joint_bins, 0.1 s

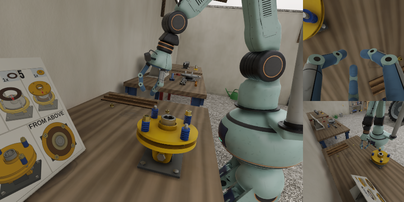R joints -22 7 127 -9 26 79, 380 155 992, 22 7 -97, 64 -76 9, 32, tips 0 -24 147, 21 12 147, -21 12 147. Torso joints 279. Base. Camera 230 812 1145, 20 -94 -28, -97 -24 11

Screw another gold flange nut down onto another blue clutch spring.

138 135 121 128 124 100 57 128 128 128 128 128 128 128 128 128 128 128 128 128
